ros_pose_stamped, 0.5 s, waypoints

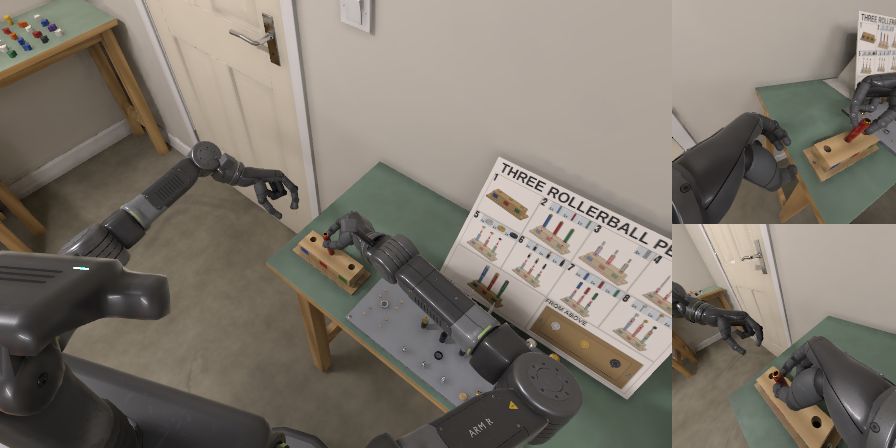R 539 -46 86, -6 73 -68, 100 9 1, 3, tips 15 33 124, 16 58 125, 7 44 64, -10 42 56, -22 41 51. L 614 89 59, -37 -56 -74, -84 54 1, 30, tips 15 -25 124, 23 -69 125, 6 -69 125, -10 -40 66, -21 -39 60. Base. Camera 17 -259 868, 57 21 -79, 29 -96 -5
right_pose: {position: {x: 0.5393, y: -0.0464, z: 0.0860}, orientation: {x: -0.616, y: -0.678, z: -0.276, w: 0.292}}
right_gripper: {position: 0.0030}
right_thumb: {thumb_x: 0.0154, thumb_y: 0.0334, thumb_z: 0.1236}
right_index: {index_x: 0.0158, index_y: 0.0584, index_z: 0.1251}
right_middle: {middle_x: 0.0067, middle_y: 0.0443, middle_z: 0.0636}
right_ring: {ring_x: -0.0102, ring_y: 0.0420, ring_z: 0.0564}
right_little: {little_x: -0.0216, little_y: 0.0412, little_z: 0.0512}
left_pose: {position: {x: 0.6144, y: 0.0891, z: 0.0588}, orientation: {x: 0.446, y: -0.820, z: 0.168, w: 0.316}}
left_gripper: {position: 0.0298}
left_thumb: {thumb_x: 0.0150, thumb_y: -0.0245, thumb_z: 0.1239}
left_index: {index_x: 0.0233, index_y: -0.0693, index_z: 0.1251}
left_middle: {middle_x: 0.0058, middle_y: -0.0694, middle_z: 0.1248}
left_ring: {ring_x: -0.0099, ring_y: -0.0402, ring_z: 0.0664}
left_little: {little_x: -0.0210, little_y: -0.0393, little_z: 0.0599}
base: {forward: 0.0000, left: 0.0000, turn_left: 0.000}

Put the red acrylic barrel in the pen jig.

right_pose: {position: {x: 0.5412, y: -0.0539, z: 0.0865}, orientation: {x: -0.600, y: -0.652, z: -0.309, w: 0.346}}
right_gripper: {position: 0.0000}
right_thumb: {thumb_x: 0.0162, thumb_y: 0.0433, thumb_z: 0.1203}
right_index: {index_x: 0.0168, index_y: 0.0488, index_z: 0.1221}
right_middle: {middle_x: 0.0067, middle_y: 0.0443, middle_z: 0.0634}
right_ring: {ring_x: -0.0095, ring_y: 0.0415, ring_z: 0.0565}
right_little: {little_x: -0.0209, little_y: 0.0403, little_z: 0.0519}
left_pose: {position: {x: 0.6142, y: 0.0886, z: 0.0589}, orientation: {x: 0.446, y: -0.820, z: 0.168, w: 0.316}}
left_gripper: {position: 0.0302}
left_thumb: {thumb_x: 0.0152, thumb_y: -0.0243, thumb_z: 0.1239}
left_index: {index_x: 0.0235, index_y: -0.0693, index_z: 0.1250}
left_middle: {middle_x: 0.0058, middle_y: -0.0695, middle_z: 0.1249}
left_ring: {ring_x: -0.0099, ring_y: -0.0402, ring_z: 0.0665}
left_little: {little_x: -0.0216, little_y: -0.0393, little_z: 0.0601}
base: {forward: -0.0001, left: -0.0001, turn_left: 0.000}
